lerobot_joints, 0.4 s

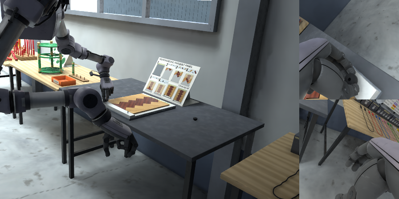R joints -37 21 129 7 -55 16, 292 -331 145, 0 0 -100, 100 0 0, 56, tips 15 11 124, 24 82 125, 5 82 125, -11 40 66, -27 38 59. L joints 3 46 58 86 -83 -113, 309 544 49, 1 0 -100, -17 99 0, 18, tips 16 -30 124, 22 -62 125, 5 -63 125, -12 -43 56, -28 -40 51. Torso joints 610. Base. Camera 172 -1172 613, 23 92 -30, 97 -22 7
{"right_j1.pos": -36.8, "right_j2.pos": 20.8, "right_j3.pos": 129.0, "right_j4.pos": 6.7, "right_j5.pos": -54.5, "right_j6.pos": 16.0, "right_grip.pos": 58, "right_thumb_x.pos": 15.1, "right_thumb_y.pos": 11.1, "right_thumb_z.pos": 124.0, "right_index_x.pos": 23.7, "right_index_y.pos": 81.8, "right_index_z.pos": 125.3, "right_middle_x.pos": 5.0, "right_middle_y.pos": 82.2, "right_middle_z.pos": 125.5, "right_ring_x.pos": -11.3, "right_ring_y.pos": 40.2, "right_ring_z.pos": 66.0, "right_little_x.pos": -27.1, "right_little_y.pos": 37.8, "right_little_z.pos": 59.1, "left_j1.pos": 3.1, "left_j2.pos": 46.3, "left_j3.pos": 58.1, "left_j4.pos": 85.8, "left_j5.pos": -82.9, "left_j6.pos": -112.9, "left_grip.pos": 18, "left_thumb_x.pos": 15.8, "left_thumb_y.pos": -30.1, "left_thumb_z.pos": 123.8, "left_index_x.pos": 21.8, "left_index_y.pos": -62.4, "left_index_z.pos": 125.4, "left_middle_x.pos": 5.0, "left_middle_y.pos": -63.3, "left_middle_z.pos": 124.6, "left_ring_x.pos": -11.8, "left_ring_y.pos": -43.1, "left_ring_z.pos": 55.6, "left_little_x.pos": -27.8, "left_little_y.pos": -40.4, "left_little_z.pos": 51.1, "t1.pos": 609.9, "forward.pos": 0.0, "left.pos": 0.0, "turn_left.pos": 0.0}

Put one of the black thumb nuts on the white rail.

{"right_j1.pos": -36.9, "right_j2.pos": 21.0, "right_j3.pos": 129.0, "right_j4.pos": 6.9, "right_j5.pos": -54.5, "right_j6.pos": 16.2, "right_grip.pos": 59, "right_thumb_x.pos": 14.7, "right_thumb_y.pos": 11.1, "right_thumb_z.pos": 124.0, "right_index_x.pos": 23.3, "right_index_y.pos": 81.6, "right_index_z.pos": 125.3, "right_middle_x.pos": 5.0, "right_middle_y.pos": 81.6, "right_middle_z.pos": 125.5, "right_ring_x.pos": -11.4, "right_ring_y.pos": 40.1, "right_ring_z.pos": 65.8, "right_little_x.pos": -27.3, "right_little_y.pos": 37.8, "right_little_z.pos": 58.7, "left_j1.pos": 19.3, "left_j2.pos": 37.5, "left_j3.pos": 44.0, "left_j4.pos": 57.9, "left_j5.pos": -102.7, "left_j6.pos": -146.0, "left_grip.pos": 3, "left_thumb_x.pos": 14.7, "left_thumb_y.pos": -42.9, "left_thumb_z.pos": 120.8, "left_index_x.pos": 20.8, "left_index_y.pos": -55.1, "left_index_z.pos": 123.3, "left_middle_x.pos": 5.0, "left_middle_y.pos": -57.2, "left_middle_z.pos": 123.0, "left_ring_x.pos": -11.7, "left_ring_y.pos": -43.2, "left_ring_z.pos": 55.6, "left_little_x.pos": -27.6, "left_little_y.pos": -40.5, "left_little_z.pos": 51.1, "t1.pos": 609.9, "forward.pos": 0.0, "left.pos": 0.0, "turn_left.pos": 0.0}
